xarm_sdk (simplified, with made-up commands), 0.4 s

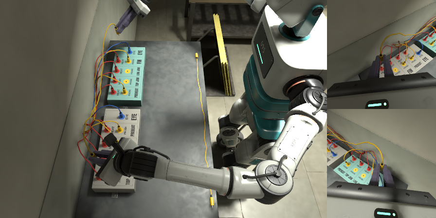R 716 -263 240, 66 35 -66, 47 -88 0, 12. L 710 371 241, 67 -33 -67, -44 -90 0, 12. Base. Camera 490 661 971, 1 -55 -83, -100 -3 1
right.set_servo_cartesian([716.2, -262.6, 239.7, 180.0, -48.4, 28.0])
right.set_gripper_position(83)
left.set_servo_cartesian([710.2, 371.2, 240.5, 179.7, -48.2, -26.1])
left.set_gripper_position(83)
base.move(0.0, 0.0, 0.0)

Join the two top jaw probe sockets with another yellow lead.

right.set_servo_cartesian([751.8, -172.1, 226.1, 180.1, -54.4, 23.5])
right.set_gripper_position(0)
left.set_servo_cartesian([747.3, 375.9, 227.5, 179.9, -54.2, -22.1])
left.set_gripper_position(2)
base.move(-0.1, 0.0, 0.0)
